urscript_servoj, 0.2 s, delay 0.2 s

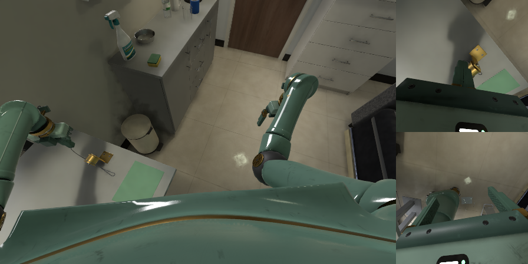R joints 30 -9 35 87 109 132 97, 439 -364 161, 0 0 -100, 0 -100 0, 110. L joints 17 42 -5 77 78 -113 36, 408 495 151, -1 1 -100, 7 -100 -1, 0. Torso joints 458. Base. Camera 97 -5 728, 49 -4 -87, -8 -100 0
servoj([0.5163, -0.1592, 0.6092, 1.5261, 1.8997, 2.3043, 1.6843]) # right
rq_move(0) # right
servoj([0.3022, 0.7356, -0.0869, 1.3486, 1.3692, -1.9667, 0.6295]) # left
rq_move(255) # left
set_torso([0.458])
set_base([0.000, 0.000, 0.0000])

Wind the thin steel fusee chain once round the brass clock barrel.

servoj([0.3136, 0.8245, -0.0970, 1.5022, 1.5662, -2.1402, 0.5791]) # left
set_base([0.000, 0.000, -0.0002])
